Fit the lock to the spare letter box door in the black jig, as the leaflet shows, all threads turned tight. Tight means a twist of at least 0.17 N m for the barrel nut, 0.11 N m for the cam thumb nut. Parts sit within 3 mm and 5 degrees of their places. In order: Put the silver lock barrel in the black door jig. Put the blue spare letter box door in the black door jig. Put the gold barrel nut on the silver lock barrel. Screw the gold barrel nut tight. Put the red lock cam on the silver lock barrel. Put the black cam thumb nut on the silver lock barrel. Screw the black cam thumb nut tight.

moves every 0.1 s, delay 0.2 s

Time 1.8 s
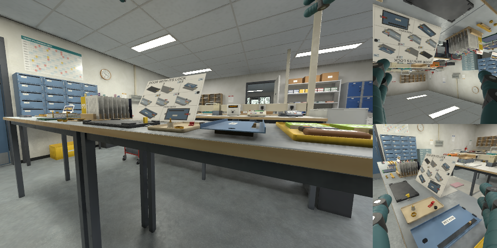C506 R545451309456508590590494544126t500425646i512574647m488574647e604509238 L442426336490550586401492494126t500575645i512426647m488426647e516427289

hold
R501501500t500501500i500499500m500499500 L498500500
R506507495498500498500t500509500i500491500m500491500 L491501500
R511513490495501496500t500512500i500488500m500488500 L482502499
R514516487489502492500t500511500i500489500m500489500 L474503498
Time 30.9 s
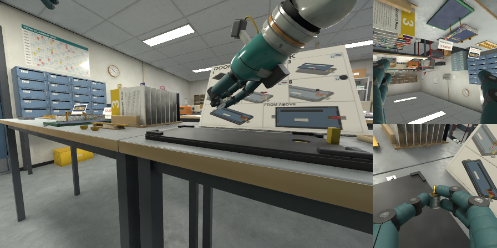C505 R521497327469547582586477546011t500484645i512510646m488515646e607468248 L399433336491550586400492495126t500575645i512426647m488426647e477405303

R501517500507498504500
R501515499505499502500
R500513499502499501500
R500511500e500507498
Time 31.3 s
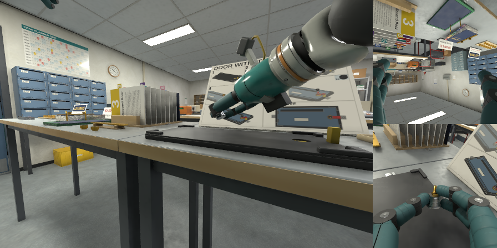C505 R521503327465539585586477545011t500484645i512510646m488515646e609479246 L399433336491550586400492495126t500575645i512426647m488426647e477405303

R500509500e500504499
R500506500e500504499
R500505500e501504499
Re500502500
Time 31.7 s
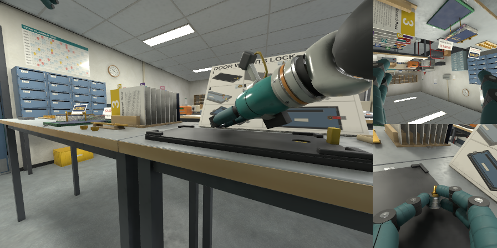C505 R521508327464537586586477546011t500484645i512510646m488515646e609484245 L399433335491550586400492495126t500575645i512426647m488426647e477405303

R500501500
hold
hold
R500501500t500504499i500498499m500497499
Rt500499500i500499500m500499500
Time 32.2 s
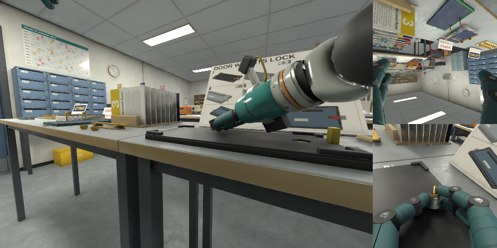C505 R521509327464537586586477546011t500484645i512510646m488515646e609485245 L399433336491550586400492495126t500575645i512426647m488426647e477405303

Rt500498500i500502500m500502500
Ri500502500m500502500
hold
hold
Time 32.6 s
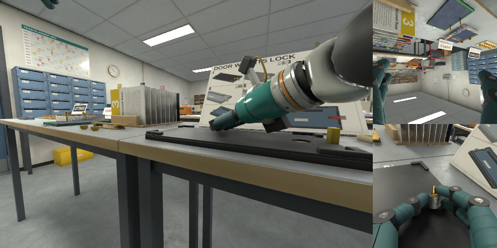C505 R521509327464537586586477546015t500482645i512511646m488517646e609485245 L399433336491550586400492495126t500575645i512426647m488426647e477405303

Rm500499500
R500499500i500501500
Rt500496500i500509500m500503500
R500498500
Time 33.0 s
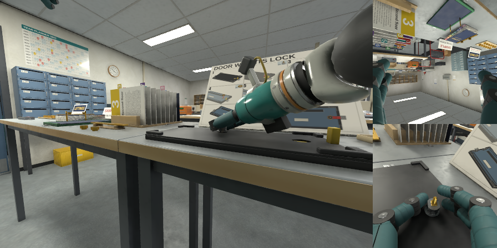C505 R521509327464537586586477546015t500482645i512512646m488517646e609485245 L399433336491550586400492495126t500575645i512426647m488426647e477405303

Rt500493500i500512500m500508500
R500498500
hold
hold
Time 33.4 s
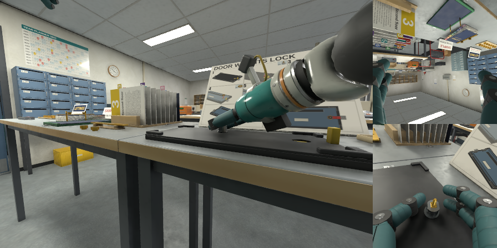C505 R521508327464537586586477546028t500477645i512521646m488522646e609485245 L399433336491550586400492495126t500575645i512426647m488426647e477405303

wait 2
R501495498
R502489495
R503484494e504486497
R503481494499500499500e504478498
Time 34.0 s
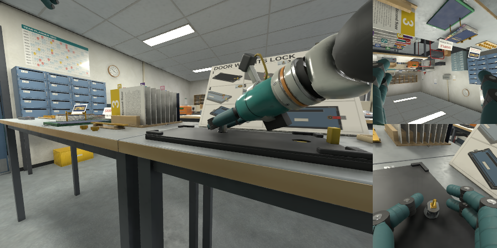C505 R521507326464537586586478546033t500474645i512525646m488525646e610484245 L399433336491550586400492495126t500575645i512426647m488426647e477405303

R501481497490500496500e498456505
R501483500479501492500
R500486501474502490500
R499489501472502490500i500499500e475453515 Le500500501
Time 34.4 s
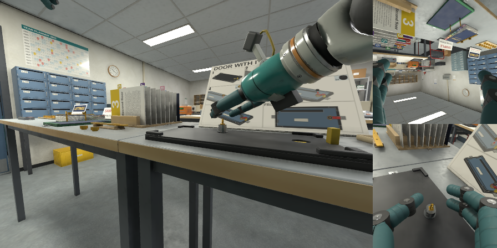C505 R522500324465543583585478547033t500474645i512525646m488525646e610473245 L399433336491550586400492494126t500575645i512426647m488426647e477405303

R499491501470502489500t500504500i500495500m500496500e471469519
R498492501468501488500
R498492500469501488500i500495500
R498494499471502489500t500503501i500495500m500496501
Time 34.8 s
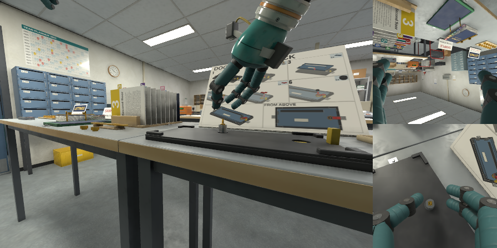C505 R523495324479581554584486553030t500476645i512523646m488523646e596448254 L399433336491550586400492494126t500575645i512426647m488426647e477404303

R500495499474502490500t500503501i500496500m500496501
R501496498478501491500t500504500m500496500
R501496497483501493500t500502499m500498499
R501496497488501495500t500501500m500498500
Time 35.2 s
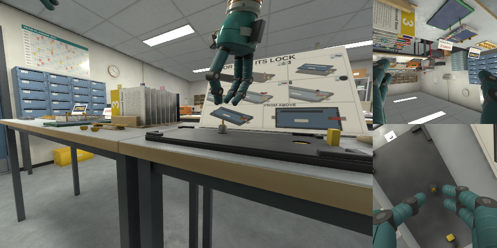C505 R523494323492598520583495555022t500479645i512518646m488520647e582444261 L399434335491550586400492494126t500575645i512426647m488426647e477405303

R502498498493501497500t500503499i500498499m500498499
Rt500507498i500495498m500494498
Rt500511496i500491497m500491497
R500500500i500493498
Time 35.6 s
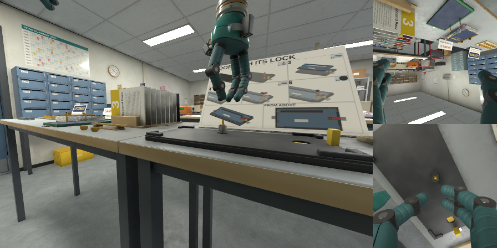C505 R523492322500600500583500555018t500482645i512517646m488517646e572443265 L399434335491550586400492494126t500575645i512426647m488426647e477405303

Rt500495502i500503502m500503502
R499504502
R498510504
R497516506500499500500m500503501
